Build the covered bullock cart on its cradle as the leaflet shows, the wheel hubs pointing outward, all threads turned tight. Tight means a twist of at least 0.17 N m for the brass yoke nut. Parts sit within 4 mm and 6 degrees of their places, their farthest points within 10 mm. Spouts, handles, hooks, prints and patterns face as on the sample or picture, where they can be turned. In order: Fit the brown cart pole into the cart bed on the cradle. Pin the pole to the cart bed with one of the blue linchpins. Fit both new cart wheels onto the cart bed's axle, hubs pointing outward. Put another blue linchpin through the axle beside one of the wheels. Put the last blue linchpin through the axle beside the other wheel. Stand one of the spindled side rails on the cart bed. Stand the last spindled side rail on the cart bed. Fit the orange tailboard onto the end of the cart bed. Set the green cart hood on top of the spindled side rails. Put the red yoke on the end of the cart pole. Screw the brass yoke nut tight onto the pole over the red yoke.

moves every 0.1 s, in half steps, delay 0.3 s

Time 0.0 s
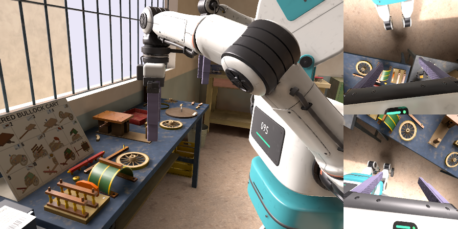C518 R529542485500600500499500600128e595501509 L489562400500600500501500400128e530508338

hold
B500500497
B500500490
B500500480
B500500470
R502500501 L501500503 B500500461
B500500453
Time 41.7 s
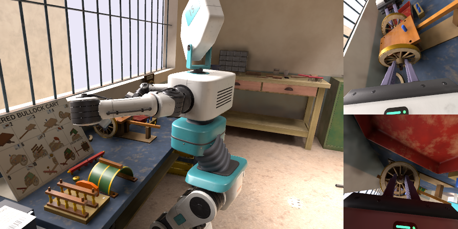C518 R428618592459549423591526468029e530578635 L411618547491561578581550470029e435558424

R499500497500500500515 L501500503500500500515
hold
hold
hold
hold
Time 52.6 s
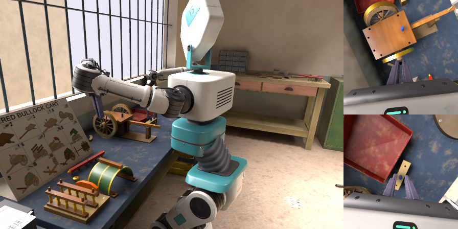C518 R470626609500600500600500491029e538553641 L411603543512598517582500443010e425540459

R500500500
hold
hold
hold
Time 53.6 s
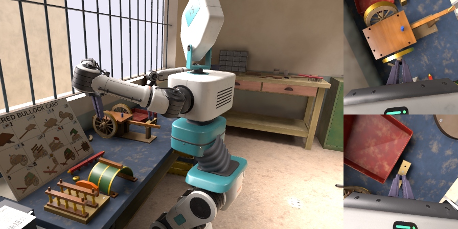C518 R470626609500600500600500491010e538553641 L411603543512598517582500443010e425540459

R481446494
R460450487
R425454476
R399458466
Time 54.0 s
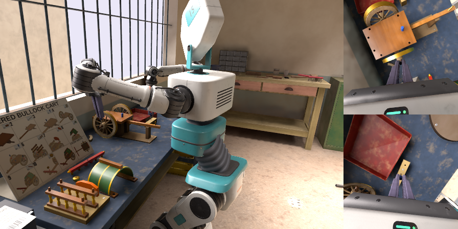C518 R469617609500600500600500491010e538551640 L411603543512598517582500443010e425540459

R387460463e403474428
R387462463
R395468466
R410480471
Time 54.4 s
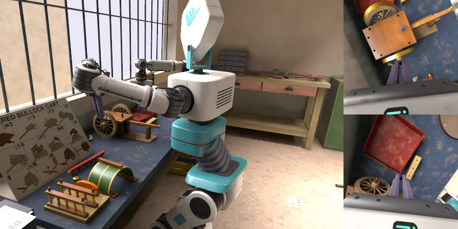C518 R452608603501600499600499491010e524546632 L411603543511598517582500443010e425540459

R444498484
R478514495
hold
R499506502
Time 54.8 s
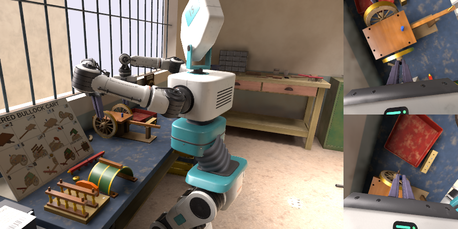C518 R431602596501600499600499491010e505543613 L411603543511598517582500443010e425540459

hold
hold
R501502503
R501504503
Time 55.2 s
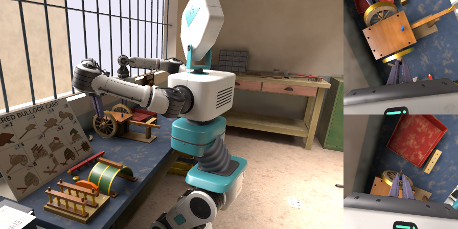C518 R430604596500600500600500491010e503544611 L411603543512598517582500443010e425540459

R501506503 L500502500
R501508503 L500506500
R501512503 L499510502
R499514502 L497512501
R500516500 L498516499
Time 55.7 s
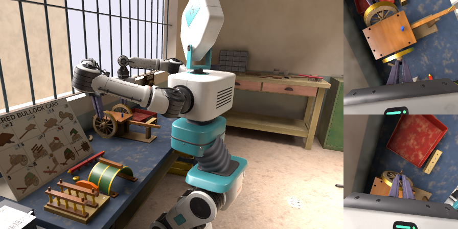C518 R430605596500600500600500492010e503545611 L411603543512598517582500443010e425540459

R500520500 L500518500
R500526500 L500524500
R500530500 L500530500
R500532500 L500536500
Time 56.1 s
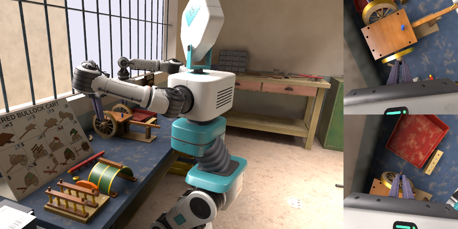C518 R430607596500600500600500491010e503546612 L410606543512598517582500443010e424541459

R500532500 L500538500
R500526500 L500532500
R500520500 L500526500
hold
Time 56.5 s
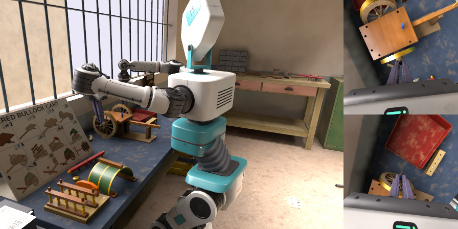C518 R430610596499600500600501491010e504548613 L411609543511598518582501443010e424542459

hold
R500520500 L500520500
R500522500 L500524500
R500524500
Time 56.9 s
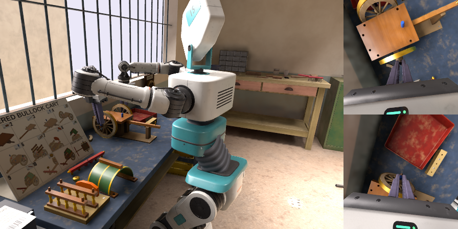C518 R430612596499600500600501491010e504548613 L411611543511598518582501443010e424543459

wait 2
R500514500 L500514500
R502506501499498497516 L500506500498500499516
R502504501 L500504500
hold
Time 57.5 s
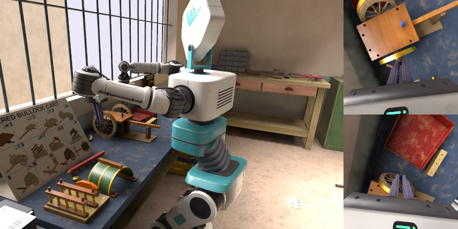C518 R430612596499600500600501491010e504549613 L411611543511598518582502443010e424543459

hold
R500502500
hold
hold
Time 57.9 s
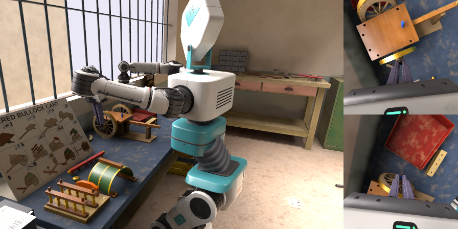C518 R430612597499600500600501492021e504549613 L410612543511598518582501443014e424543459

hold
R500492500 L500490500
R500482500 L501478498
R503466499 L501464492500498500500
R510454502 L502458481500492500500e509478480
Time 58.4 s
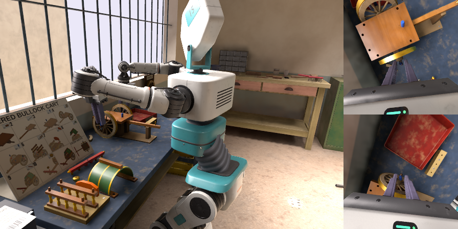C518 R430612597500600500600500492026e504549613 L410612543511598517582501443026e424543459

R537454514 L506470448500478500500
R567462527 L510488413500462500500
R589468535 L515500388500454500500
R602472541 L515506378501450498503
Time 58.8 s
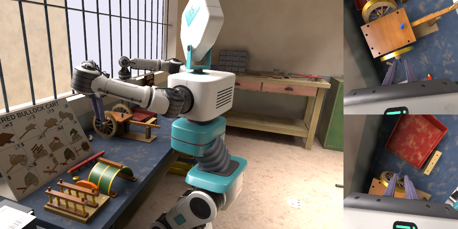C518 R432604597500600500600500492026e504545613 L411604540510598518585501447026e425540457

R608474543 L516510376499448497500
R610474542 L515510373498448499500
R605476540 L516510371498448499500
R595478538e588490535 L516510371499448497500
